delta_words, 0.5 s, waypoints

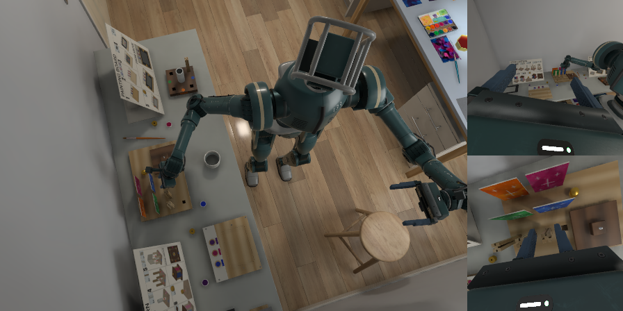R -286 1434 330, -39 91 -10, -26 0 97, 36. L 548 994 161, -99 7 -9, -7 24 97, 110. Base. Camera 1571, 2 95 30, 100 -3 0

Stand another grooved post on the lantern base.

R right 1 down 32 tipaway 0 L right 0 B500500500
